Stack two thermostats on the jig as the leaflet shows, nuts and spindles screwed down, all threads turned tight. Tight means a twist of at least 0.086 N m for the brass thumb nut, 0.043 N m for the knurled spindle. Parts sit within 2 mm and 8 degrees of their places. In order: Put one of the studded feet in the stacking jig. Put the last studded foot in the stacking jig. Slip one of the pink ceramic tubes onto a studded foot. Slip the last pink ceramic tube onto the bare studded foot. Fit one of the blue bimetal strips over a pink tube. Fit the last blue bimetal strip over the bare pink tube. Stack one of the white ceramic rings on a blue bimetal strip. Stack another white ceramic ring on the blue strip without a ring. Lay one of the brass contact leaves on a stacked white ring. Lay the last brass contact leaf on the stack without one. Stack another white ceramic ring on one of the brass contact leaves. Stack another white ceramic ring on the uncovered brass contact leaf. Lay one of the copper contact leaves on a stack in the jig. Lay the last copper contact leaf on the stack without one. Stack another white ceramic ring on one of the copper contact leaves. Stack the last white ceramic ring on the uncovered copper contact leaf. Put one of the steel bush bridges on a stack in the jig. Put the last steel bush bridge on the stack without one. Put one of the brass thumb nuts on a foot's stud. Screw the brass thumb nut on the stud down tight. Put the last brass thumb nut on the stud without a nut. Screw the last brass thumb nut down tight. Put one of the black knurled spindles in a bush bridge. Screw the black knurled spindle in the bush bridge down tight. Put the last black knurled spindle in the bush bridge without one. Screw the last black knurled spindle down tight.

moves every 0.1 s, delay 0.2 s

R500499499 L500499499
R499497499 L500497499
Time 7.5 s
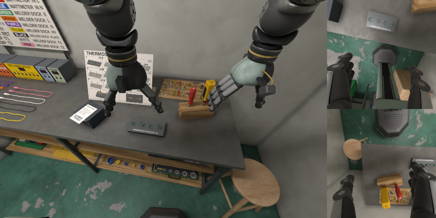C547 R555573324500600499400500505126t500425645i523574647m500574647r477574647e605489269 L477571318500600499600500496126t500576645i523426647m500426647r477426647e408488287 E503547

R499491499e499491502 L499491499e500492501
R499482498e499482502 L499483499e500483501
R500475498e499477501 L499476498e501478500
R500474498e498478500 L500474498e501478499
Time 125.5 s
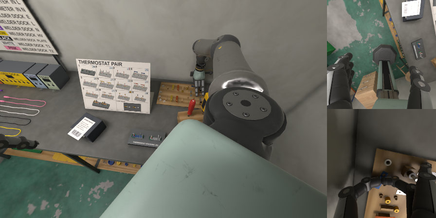C552 R558666431501600496516495401000t500491628i523593637m500505629r477594636e554561364 L415568264501600499561500579126t500576645i523426647m500426647r477426647e401486189 E448552

R500493497t500493501i500505496r500508493
R500492495i500503497
R500492494i500504497m500503500
R500491496i500504496
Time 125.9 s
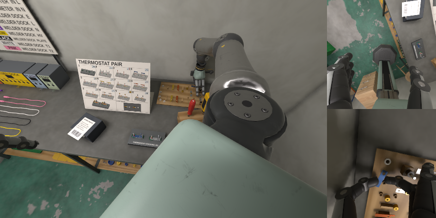C552 R558665430501600496516496401012t500484629i523595636m500514631r477601630e556559364 L415568264501600499561500579126t500576645i523426647m500426647r477426647e402486189 E448552

R500491497t500499500
R500488496500503500500i500504497
R501485494500509500500i500505496
R502488491501519500500i500504497
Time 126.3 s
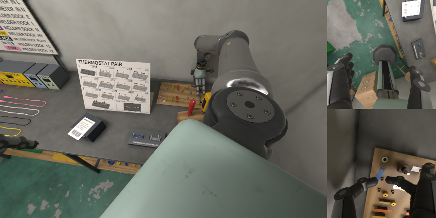C552 R558661429501600496516496401016t500483629i523596635m500516631r477602629e559557363 L415568264501600499561500579126t500576645i523426647m500426647r477426647e401486189 E448552

R502494489502529501500i500504496
R502498496501532501500i500504497
R501500506501530501500
R499506509501520500500
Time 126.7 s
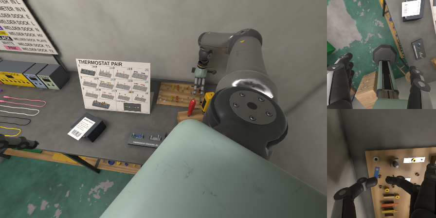C552 R559658426499600498483498401016t500483629i523600632m500516631r477602629e567555360 L415568264501600499561500579126t500576645i523426647m500426647r477426647e401486189 E448552

R500513505500510500500
R499511501
R501504499
R501500498
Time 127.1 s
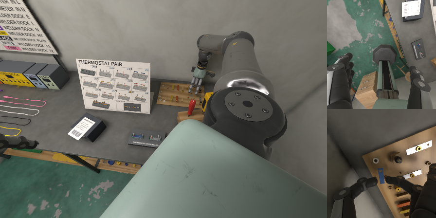C552 R559662429499600498458498409016t500483629i523602629m500516631r477602629e563557361 L415568264501600499561500579126t500576645i523426647m500426647r477426647e402486189 E448552

hold
hold
hold
hold
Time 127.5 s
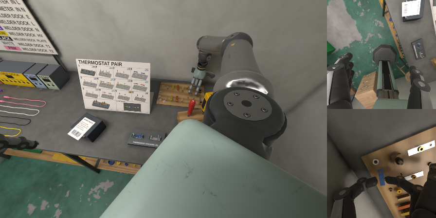C552 R559663430498600499458498409016t500483629i523602629m500516631r477602629e562558362 L415568264501600499561500579126t500576645i523426647m500426647r477426647e401486189 E448552

hold
hold
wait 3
R500500498500502499500
R500502498500503499500
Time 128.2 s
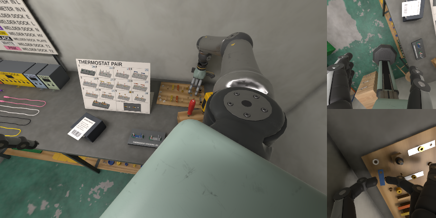C552 R559663430498600499458498409016t500483629i523602629m500516631r477602629e562558362 L415568264501600499561500579126t500576645i523426647m500426647r477426647e401486189 E448552

R500502498500503500500
R500501498500502500500
R500501499
R500502499
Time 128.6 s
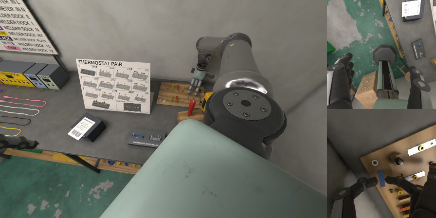C552 R559664429499600499455498411016t500483629i523602629m500516631r477602629e561559362 L415568264501600499561500579126t500576645i523426647m500426647r477426647e401486189 E448552

R500503498
R500503498
R500502498
R500501498
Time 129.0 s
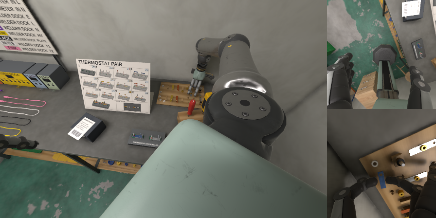C552 R559665429499600498455498411016t500483629i523602629m500516631r477602629e561560362 L415568264501600499561500579126t500576645i523426647m500426647r477426647e401486189 E448552

R500501498
hold
R500500499
R500500499
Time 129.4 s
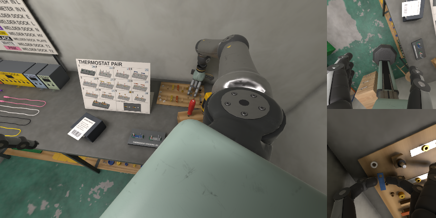C552 R559667429499600498455498411016t500483629i523602629m500516631r477602629e560560362 L415568264501600499561500579126t500576645i523426647m500426647r477426647e401486189 E448552

R500498498
hold
hold
hold
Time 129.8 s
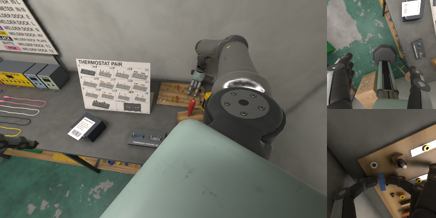C552 R559667429499600498455498411016t500483629i523602629m500516631r477602629e560560363 L415568264501600499561500579126t500576645i523426647m500426647r477426647e401486189 E448552

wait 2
Rt500501500m500499500
Rt500504500m500495500
R500500499t500505500
Rm500495500
R500499498t500503500m500495500
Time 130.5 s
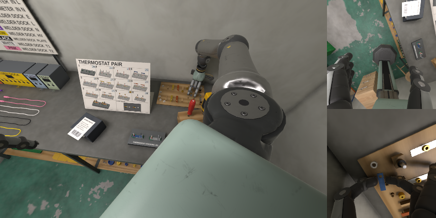C552 R559667429499600498455498411014t500484629i523602629m500515631r477602629e560560362 L415568264501600499561500579126t500576645i523426647m500426647r477426647e401486189 E448552

Rt500498500m500499500
Rt500500499i500498502m500497498r500498502
Rt500501499i500494505m500497498r500495504
Rt500503499m500496498r500494505
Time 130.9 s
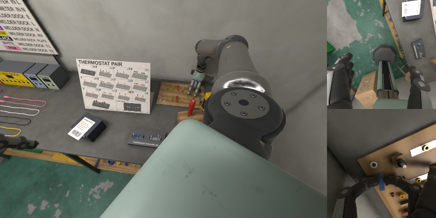C552 R559667430499600498455498411007t500486629i523602629m500511631r477602629e560560363 L415568264501600499561500579126t500576645i523426647m500426647r477426647e402486189 E448552

Ri500494505r500494505
Ri500494505r500494505
Ri500494505r500494505
Ri500496503r500494505
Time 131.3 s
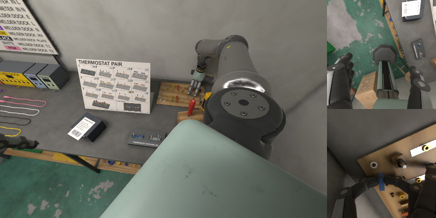C552 R559667429499600498455498411007t500486629i523598633m500511630r477598633e560561363 L415568264501600499561500579126t500576645i523426647m500426647r477426647e402486189 E448552

hold
Rr500497502
hold
R501499499
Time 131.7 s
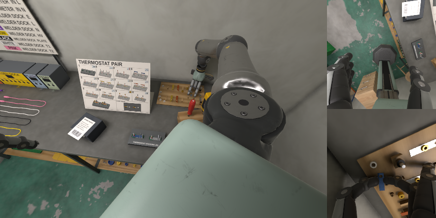C552 R559666429499600498454497411007t500486629i523596635m500511630r477596635e559561363 L415568264501600499561500579126t500576645i523426647m500426647r477426647e402486189 E448552

R501497499
R501494500
R501492499
R500489496
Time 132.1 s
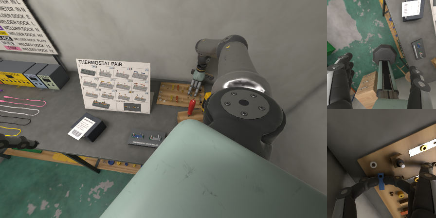C552 R559666429499600497454497411007t500486629i523593637m500511630r477593637e560560363 L415568264501600499561500579126t500576645i523426647m500426647r477426647e402486189 E448552

R499486494
R499483491
R498481488
R495477488500497500500
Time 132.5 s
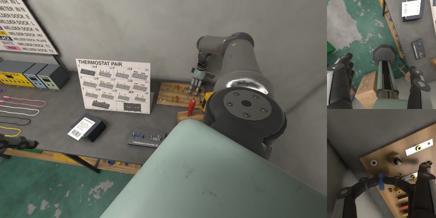C552 R559662428499600498455498411007t500486629i523591639m500511630r477589640e564558361 L415568264501600499561500579126t500576645i523426647m500426647r477426647e401486189 E448552

R491473490500492500500
R479474488500482499500
R466478481500470499500
R456485475500461499500
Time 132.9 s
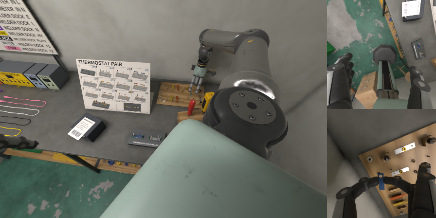C552 R556652424499600499460499408007t500486629i523591639m500511630r477589640e572554358 L415568264501600499561500579126t500576645i523426647m500426647r477426647e401486189 E448552

R451493470500456499500
R450498465500453500500
R452500463500452500500
R454500460500453500500
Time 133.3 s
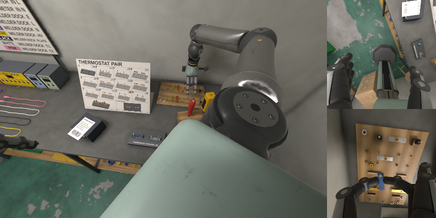C552 R538646415501600500514499401007t500486629i523591639m500511630r477589640e575552356 L415568264501600499561500579126t500576645i523426647m500426647r477426647e401486189 E448552

R455499458500452500500
R458499455500452500500
R462500453500453500500
R465500450500453501500e489496506 Le500500501
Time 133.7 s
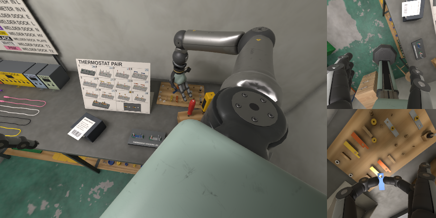C552 R518647398502600501577500436007t500486629i523591639m500511630r477589640e573552357 L415568264501600499561500579126t500576645i523426647m500426647r477426647e401486189 E448552

R468500448499453501500
R470499446500452500500
R474500445500453500500
R477499442499452500500
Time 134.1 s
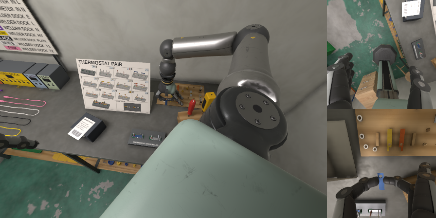C552 R502647377500600502600500503007t500486629i523591639m500511630r477589640e569551359 L415568264501600499561500579126t500576645i523426647m500426647r477426647e402486189 E448552

R480500441499452500500
R484500442499453500500
R487500444499456500500e468498510
R490503449499461500500e465498509
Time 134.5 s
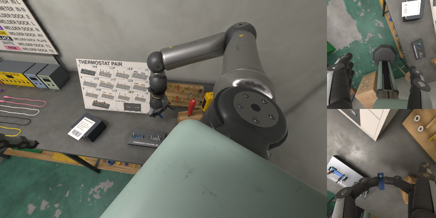C552 R492647352499600501573500569007t500486629i523591639m500511630r477589640e560551363 L415568264501600499561500579126t500576645i523426647m500426647r477426647e402486190 E448552

R493508458499467500500e467500508
R497513472499479500500e478506504
R498516486499490500500t500503498m500497499
R500513495499496500500
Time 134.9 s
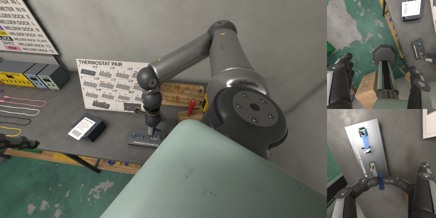C552 R488649331499600500521501598007t500486629i523591639m500511630r477589640e546551367 L415569264501600499561500579126t500576645i523426647m500426647r477426647e402486190 E448552

R501506498
hold
R500500499
hold
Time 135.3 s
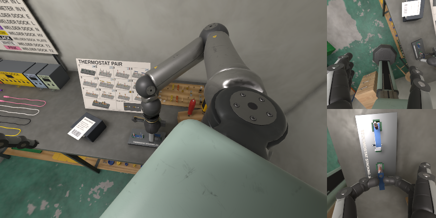C552 R488654328499600498511502599007t500486629i523591639m500511631r477589640e542553367 L415568264501600499561500579126t500576645i523426647m500426647r477426647e402485189 E448552

hold
hold
hold
hold
R501499500
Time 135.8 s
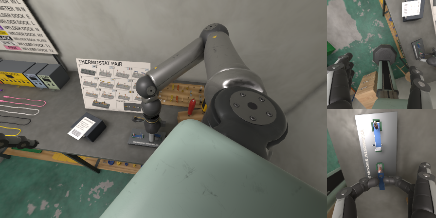C552 R488654328499600498512502599007t500486629i523591639m500511631r477589640e543554367 L415568264501600499561500579126t500576645i523426647m500426647r477426647e402486190 E448552

hold
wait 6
Rm500495498
hold
R500496498
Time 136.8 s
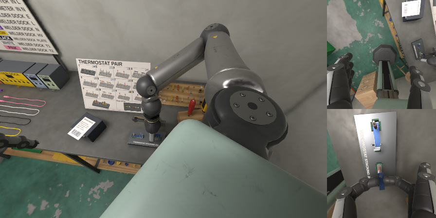C552 R488654328499600498512502599007t500486629i523591639m500511631r477589640e543553367 L415568264501600499561500579126t500576645i523426647m500426647r477426647e402486190 E448552

R500494498
hold
hold
hold
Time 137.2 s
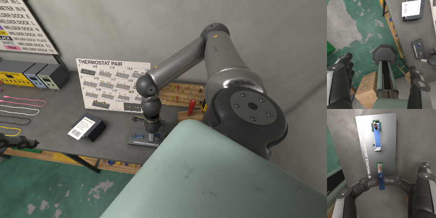C552 R488653328499600498512502599007t500486629i523591639m500511631r477589640e543553367 L415568264501600499561500579126t500576645i523426647m500426647r477426647e402485190 E448552

hold
hold
hold
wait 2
R500499498501500500500
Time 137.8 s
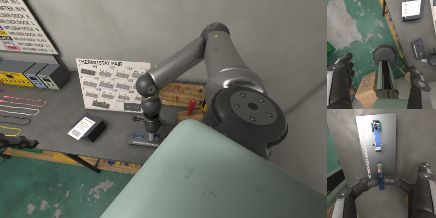C552 R488653328499600498512502599007t500486629i523591639m500511631r477589640e543553367 L415568264501600499561500579126t500576645i523426647m500426647r477426647e402485190 E448552

R499499498502500499500
R499500498502500499500
R499500498502500499500
R500499498502500499500
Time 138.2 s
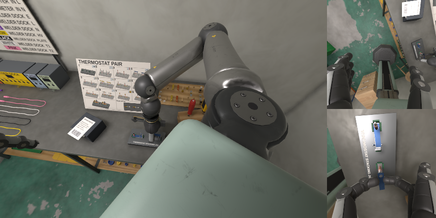C552 R487653328500600500512500599007t500486629i523591639m500511631r477589640e541553367 L415568264501600499561500579126t500576645i523426647m500426647r477426647e402485190 E448552

R500499499
R500499499502500500500
R500499498502501499500
hold
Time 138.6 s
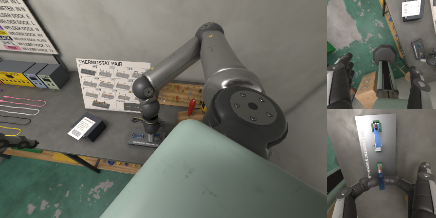C552 R487653328501600502512498599007t500486629i523591639m500511631r477589640e539553368 L415568264501600499561500579126t500576645i523426647m500426647r477426647e402485190 E448552

R499500499502500499500
R499500499
R500499498502500499500
R500499498
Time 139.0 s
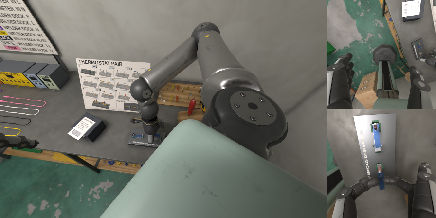C552 R487653327502600505512495599007t500486629i523591639m500511631r477589640e535553368 L415568264501600499561500579126t500576645i523426647m500426647r477426647e402485190 E448552

R499500498501500500500e492495500
R500500498502500500500t500502499m500495496e489492501
R500499499502500499500e488494501
Re490496500
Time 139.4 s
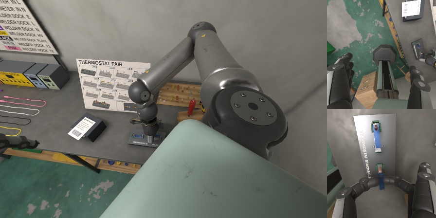C552 R487654327503600507512493599007t500486629i523591639m500511631r477589640e532553368 L415569264501600499561500579126t500576645i523426647m500426647r477426647e402486190 E448552

R499499498501500499500
R500499498502500499500
hold
R500500498502501500500
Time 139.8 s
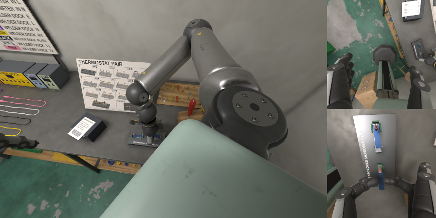C552 R487654327505599509512491599007t500486629i523591639m500510630r477589640e528550368 L415568264501600499561500579126t500576645i523426647m500426647r477426647e402486190 E448552

R499500498502501499500
R500501499
R500503499
R501505499
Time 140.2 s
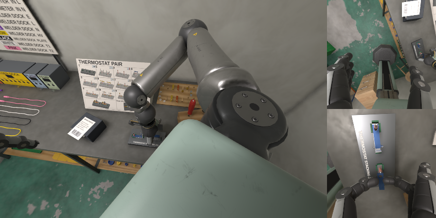C552 R486654327506599511513488598007t500486629i523591639m500510630r477589640e525551368 L415568264501600499561500579126t500576645i523426647m500426647r477426647e402486190 E448552

R501505499
R500504499
R500504499m500496498
R500504499
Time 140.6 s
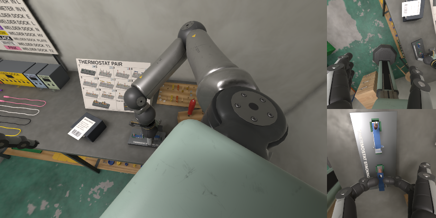C552 R487656327506599511513488598007t500486629i523591639m500510630r477589640e524552368 L415568264501600499561500579126t500576645i523426647m500426647r477426647e402486190 E448552

hold
R501501499
R501501499
R500499499
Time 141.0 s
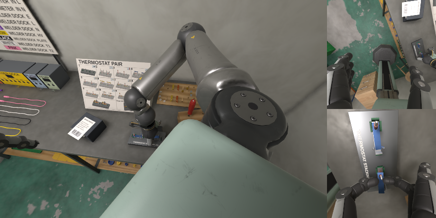C552 R486657327506599511513488598007t500486629i523591639m500510630r477589640e524553368 L415568264501600499561500579126t500576645i523426647m500426647r477426647e402486190 E448552

R501499499
hold
hold
hold
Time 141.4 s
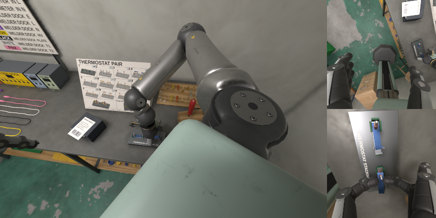C552 R486658327506599511513488598007t500486629i523591639m500510630r477589640e524553368 L415568264501600499561500579126t500576645i523426647m500426647r477426647e402486190 E448552

hold
hold
Rt500504498m500497499
hold
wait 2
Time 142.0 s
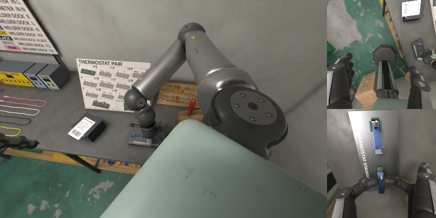C552 R486658327506599511513488598007t500486629i523591639m500511630r477589640e524553368 L415568264501600499561500579126t500576645i523426647m500426647r477426647e402486190 E448552

hold
hold
hold
R500499499
R501499499500500503500
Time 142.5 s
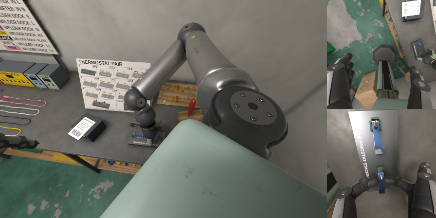C552 R486657327506599511513488598007t500486629i523591639m500511630r477589640e524553368 L415568264501600499561500579126t500576645i523426647m500426647r477426647e402486190 E448552

R501499500498499507500
R502499500497499509500
R502500500497499510500
R502500499497499510500
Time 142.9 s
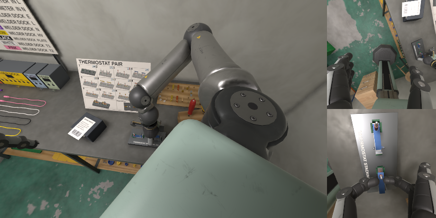C552 R487657327500600509513491599007t500486629i523591639m500511631r477589640e529553368 L415568264501600499561500579126t500576645i523426647m500426647r477426647e402486190 E448552

R501499500497499510500
R501499500497499510500
R502500500497499510500
R502500500497499510500
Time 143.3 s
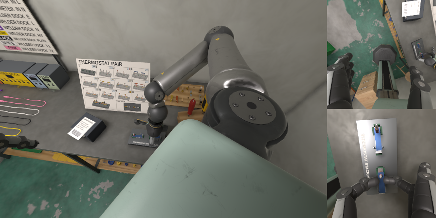C552 R486658327485599505512497599007t500486629i523591639m500511631r477589640e547555367 L415568264501600499561500579126t500576645i523426647m500426647r477426647e402486190 E448552

R502500500497499510500
R501500500498499508500
R501501499499500504500
R500499499500500499500
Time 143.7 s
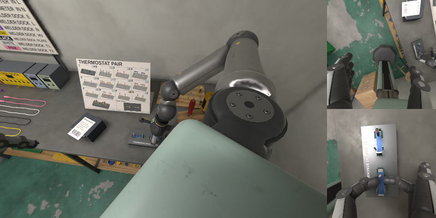C552 R486658327471596500511503599007t500486629i523591639m500511631r477589640e565556361 L415568264501600499561500579126t500576645i523426647m500426647r477426647e402486190 E448552

R500499499500500499500
hold
hold
hold
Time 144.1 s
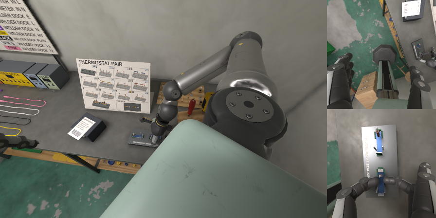C552 R487658327470595499511504599007t500486629i523591639m500511631r477589640e568557360 L415568264501600499561500579126t500576645i523426647m500426647r477426647e402486190 E448552

hold
R500499499500500501500
hold
R500499499500500501500
